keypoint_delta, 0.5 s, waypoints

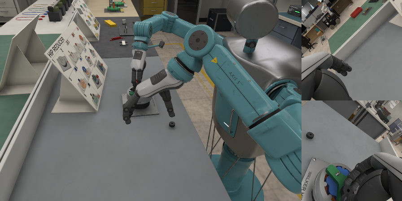R -37 460 768, -1 100 0, -26 0 -97, 14, tips 13 32 124, 23 61 124, 6 61 124. L 10 348 417, -1 100 0, 99 1 17, 96, tips 15 12 123, 21 -106 124, 4 -106 125. Base. Camera 1409, 2 58 81, 100 -3 0

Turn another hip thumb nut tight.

R498501500511501473491501526t505520493i499492497m499491496 L500500500 B500500500
